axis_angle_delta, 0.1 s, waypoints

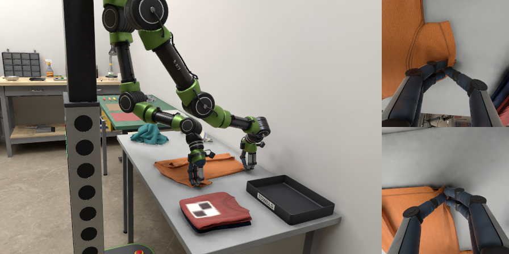R 617 -129 818, 0 0 -100, 0 -100 0, 0, tips 0 -7 143, 12 7 145, -12 7 145. L 311 -203 821, 0 0 -100, 3 -100 0, 0, tips 0 7 143, 12 -6 146, -12 -6 145. Base. Camera -185 -1202 1372, 40 88 -27, 91 -40 5

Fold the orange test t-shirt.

right position: 0.0 0.5 1.1; rotation: -0.29 -0.96 0.00 2.3; thumb: 0.0 0.5 -0.2; index: 0.0 -0.5 -0.2; middle: 0.0 -0.5 -0.2
left position: 0.0 1.8 2.2; rotation: 0.75 0.16 0.64 0.4; thumb: 0.0 -0.5 -0.3; index: 0.0 0.6 -0.2; middle: 0.0 0.5 -0.2
base: 0.0 0.1 0.0
